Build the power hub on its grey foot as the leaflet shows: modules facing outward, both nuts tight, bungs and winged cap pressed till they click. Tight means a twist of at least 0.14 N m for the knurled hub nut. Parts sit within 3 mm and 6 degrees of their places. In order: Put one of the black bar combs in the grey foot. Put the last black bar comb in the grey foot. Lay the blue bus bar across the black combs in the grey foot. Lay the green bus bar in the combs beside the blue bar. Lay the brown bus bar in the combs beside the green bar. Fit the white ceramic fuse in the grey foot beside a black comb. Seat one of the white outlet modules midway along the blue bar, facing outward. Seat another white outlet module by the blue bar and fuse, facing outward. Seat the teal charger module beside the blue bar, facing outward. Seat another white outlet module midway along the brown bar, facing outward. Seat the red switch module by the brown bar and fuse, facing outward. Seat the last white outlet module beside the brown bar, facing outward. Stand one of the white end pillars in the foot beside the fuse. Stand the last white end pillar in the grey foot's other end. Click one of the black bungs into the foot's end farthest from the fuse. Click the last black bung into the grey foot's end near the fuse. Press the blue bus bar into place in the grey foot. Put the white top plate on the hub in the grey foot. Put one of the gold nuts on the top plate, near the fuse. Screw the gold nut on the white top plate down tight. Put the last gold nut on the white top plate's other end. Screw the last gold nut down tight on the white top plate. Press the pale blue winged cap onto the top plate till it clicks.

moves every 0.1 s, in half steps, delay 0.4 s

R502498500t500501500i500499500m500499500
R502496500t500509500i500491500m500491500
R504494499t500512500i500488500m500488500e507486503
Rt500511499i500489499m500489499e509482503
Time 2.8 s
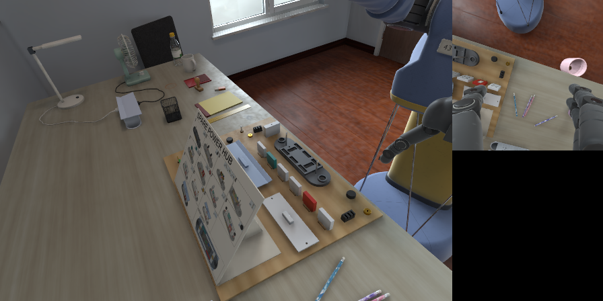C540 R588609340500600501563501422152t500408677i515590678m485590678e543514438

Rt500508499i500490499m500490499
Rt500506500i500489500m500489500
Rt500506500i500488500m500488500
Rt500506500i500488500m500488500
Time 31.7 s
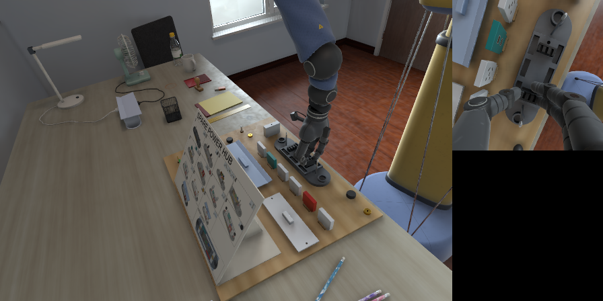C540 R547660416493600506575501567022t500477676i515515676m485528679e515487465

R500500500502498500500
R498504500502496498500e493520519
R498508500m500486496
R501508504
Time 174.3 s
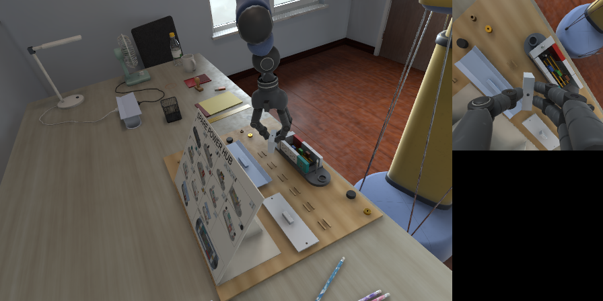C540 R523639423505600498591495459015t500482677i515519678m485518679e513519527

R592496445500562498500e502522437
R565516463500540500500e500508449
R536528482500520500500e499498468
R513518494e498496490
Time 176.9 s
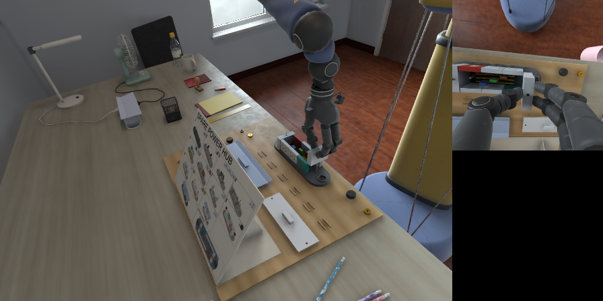C540 R553643407503600493545492411015t500482677i515519678m485518678e514527510

hold
hold
R502502500
hold
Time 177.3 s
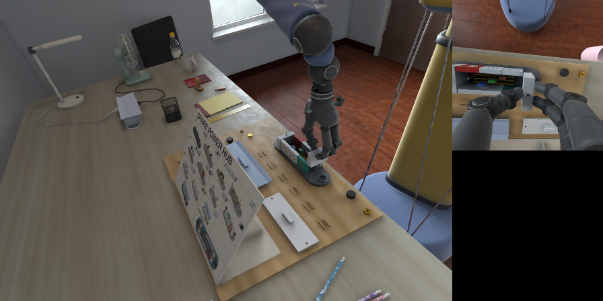C540 R553644407503600493545492411014t500482676i515519678m485518678e514528510

R502500502
hold
hold
R504500497
hold
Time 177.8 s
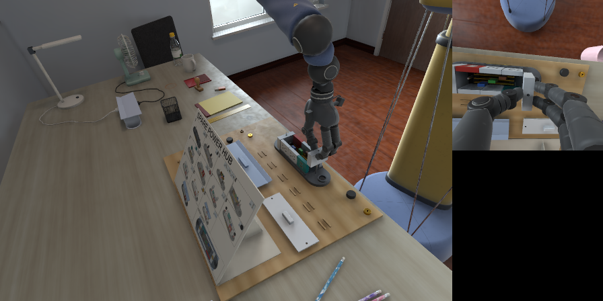C540 R552644407503600493545492411014t500482676i515519678m485518678e514528510

R502500498
R502500502
R505500503
hold
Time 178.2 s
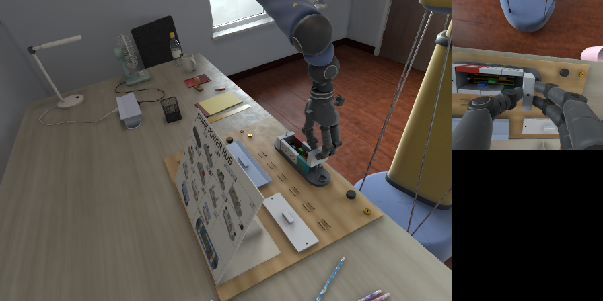C540 R553644406503600493545492411014t500482676i515519678m485518678e514528509

hold
R502500500
R500500500
hold
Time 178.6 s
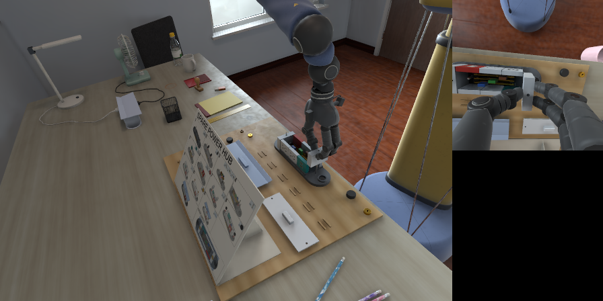C540 R553644407503600493545492411014t500482676i515519678m485518678e514528510

hold
R504502499
R504504499
hold
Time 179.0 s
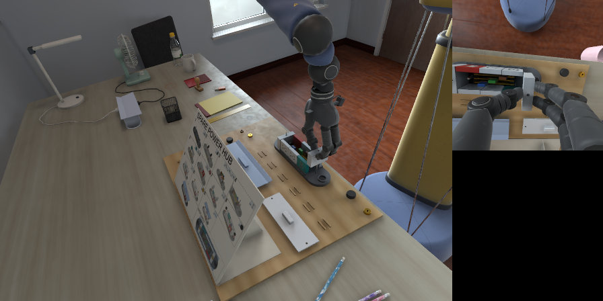C540 R552644407503600493545492411014t500482676i515519678m485518678e514528510

hold
hold
hold
hold
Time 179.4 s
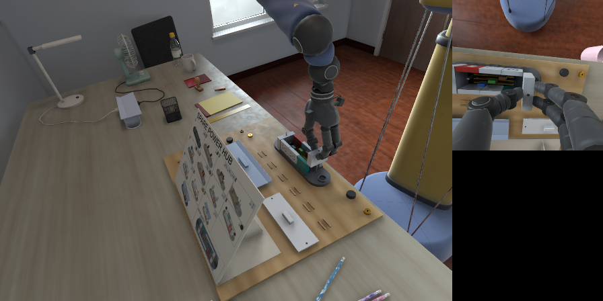C540 R553644407503600493545492411014t500482676i515519678m485518678e514528510

R502502502
R502500502
R500500502
hold
R504500499
R506500499
R506500497
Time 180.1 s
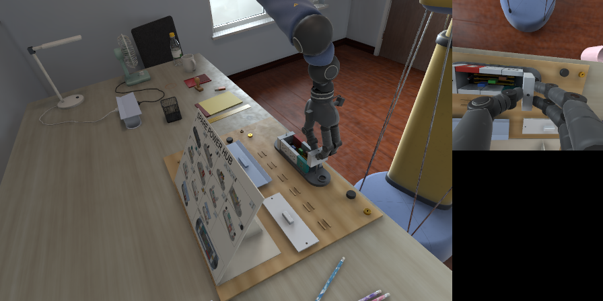C540 R553644407503600493545492411014t500482676i515519678m485518678e514528510

R502500498
R500500502
R501500506
R503500506
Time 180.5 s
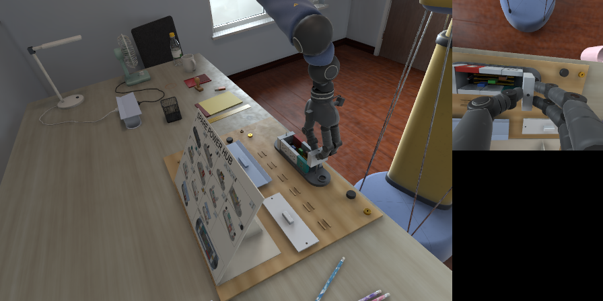C540 R553644407503600493545492411014t500482676i515519678m485518678e514528510

R504500501
R502498498
R499498496
hold
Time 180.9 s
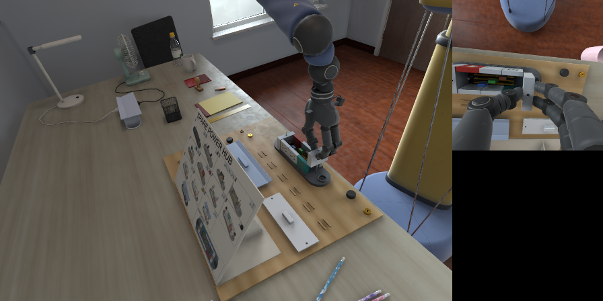C540 R553644407503600493545492411014t500482676i515519678m485518678e514528510

R502496500
R504498499
hold
R502500500
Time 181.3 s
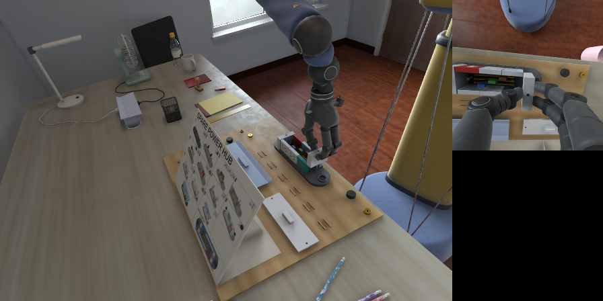C540 R552645407503600493545492411014t500482676i515519678m485518678e514528510

hold
hold
hold
hold
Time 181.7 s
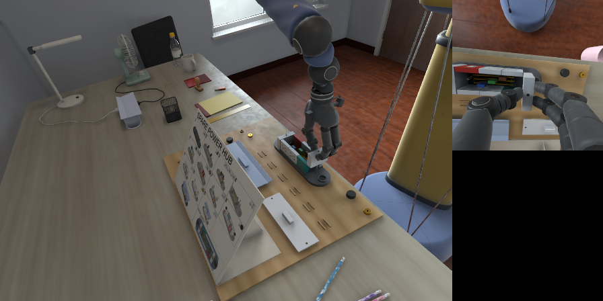C540 R553645407503600493545492411014t500482676i515519678m485518678e514528510

R504512499
R504528499
R504538499e504516499
R504536499
R504528499
R504520499
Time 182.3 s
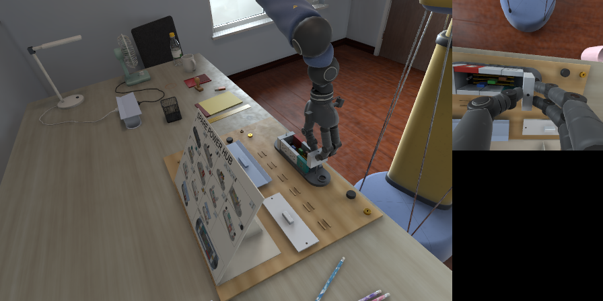C540 R553647407503600493545492411014t500482676i515519678m485518678e515530510

R502516500
R502514500
hold
hold
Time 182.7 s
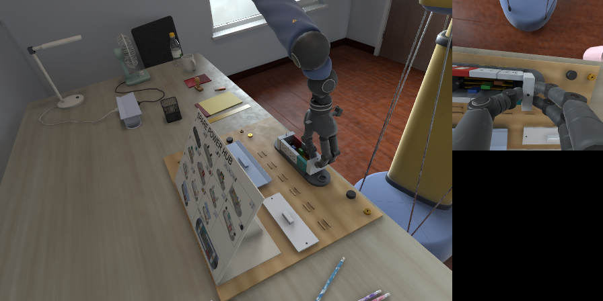C540 R553654407503600493545492411014t500482676i515519678m485518678e515533509

hold
hold
hold
hold
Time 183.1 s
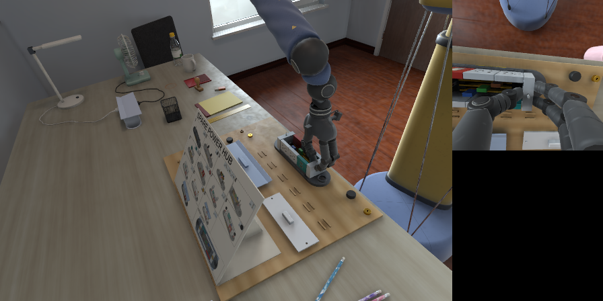C540 R553657407503600493545492411014t500482676i515519678m485518678e516534509

hold
Rt500507498i500494498m500493498
R502498500t500501500i500499500m500499500
Rt500499500i500501500m500501500
Rt500498500i500503500m500503500
Rt500497499i500504499m500503499
Rt500491500i500508500m500508500
Ri500506500
Rt500494500
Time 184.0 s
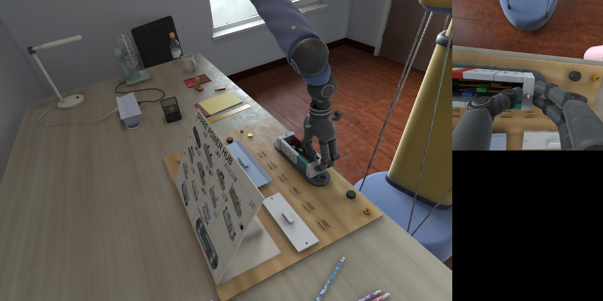C540 R553657407503600493545492411018t500480677i515521678m485520678e516534509

hold
hold
R504486499
R504468499
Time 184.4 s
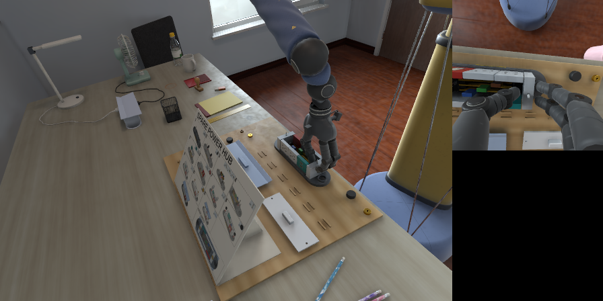C540 R553657407503600493545492411033t500472677i515527678m485527678e516534509

R510448488500498500500
R523436470502494500500
R543454442504490499500e496484428
R565490414506488499500e508504385
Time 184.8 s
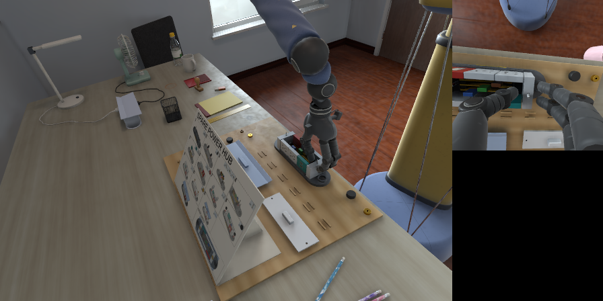C540 R553654407503600492545492411035t500470677i515528678m485528678e515533509

R571530403506488499500
R570554408506488499500
R554564433504490499500
R531560465502492502500
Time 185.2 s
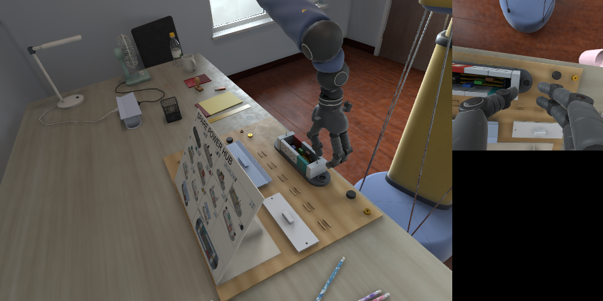C540 R560646396504600494550493414035t500470677i515528678m485528678e515530495

R511544492
R502518500
R502502500
hold
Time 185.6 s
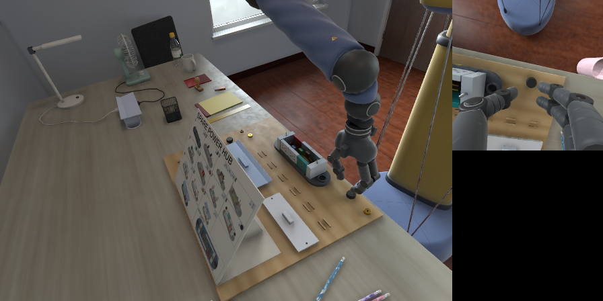C540 R571659382505600499556496417036t500470677i515528678m485528678e522540475

hold
hold
hold
hold
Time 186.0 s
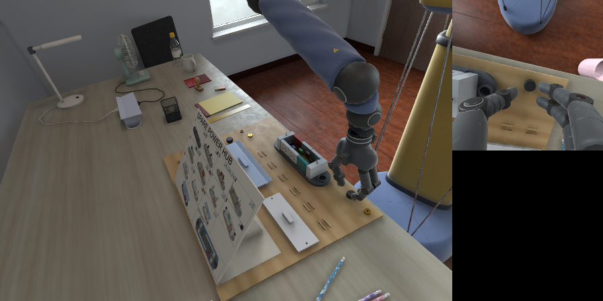C540 R571662381504600498557496418036t500470677i515528678m485528678e522541475

R504510499
R504524497
R504532499500500498500e506514499
R502528498
R502514500
